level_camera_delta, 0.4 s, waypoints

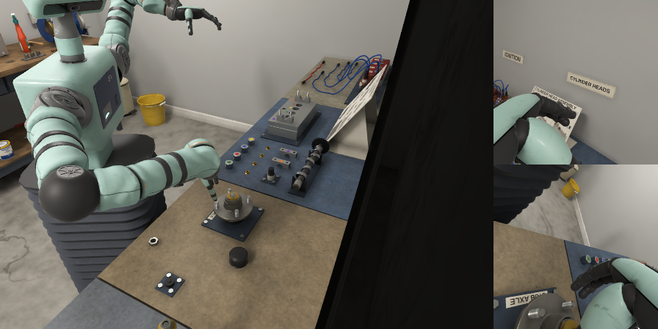R -97 587 705, 20 98 2, -14 1 99, 58, tips 13 4 105, 18 75 106, 3 75 105. L -134 227 1070, 47 52 -71, -86 11 -49, 81, tips 13 10 103, 18 -89 104, 3 -89 105. Base. Camera 727, 0 58 82, 100 0 0

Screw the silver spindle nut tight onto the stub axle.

R413518462494476481501t500500500i500501500m500500500 L500500500500500500500
